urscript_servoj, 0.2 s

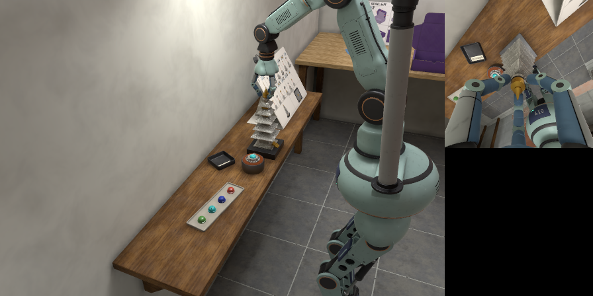R joints 18 17 106 2 52 141, 436 -141 278, 0 0 -100, -94 -34 0, 33, tips 0 -25 146, 21 12 146, -21 12 146. Torso joints 309. Base. Camera -70 1236 961, 39 -74 -54, -90 -44 -5
servoj([0.3144, 0.2940, 1.8469, 0.0349, 0.9149, 2.4635])
rq_move(196)
set_thumb([0.000, -0.025, 0.146])
set_index([0.021, 0.012, 0.146])
set_middle([-0.021, 0.012, 0.146])
set_torso([0.309])
set_base([0.000, 0.000, 0.0000])

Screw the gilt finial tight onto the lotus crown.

servoj([0.3141, 0.2921, 1.8465, 0.0336, 0.9164, 1.9876])
rq_move(195)
set_index([0.021, 0.012, 0.147])
